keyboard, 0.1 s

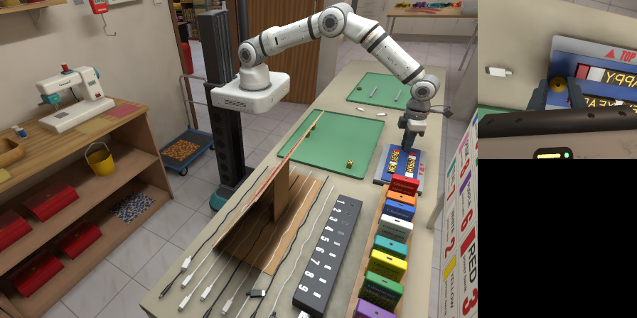R 571 601 824, 1 100 -1, -27 -1 -96, 31. Base. Camera 642, -5 59 80, 100 9 0

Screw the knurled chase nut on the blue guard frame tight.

> q12
